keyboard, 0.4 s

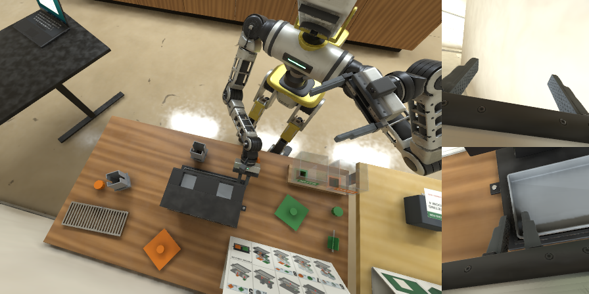R 88 897 182, -19 70 -69, -97 -2 25, 20. L 232 372 235, -93 23 -27, 28 1 -96, 110. Base. Camera 933, 0 92 39, 100 1 0

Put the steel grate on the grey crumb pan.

R> d1 r6 w7
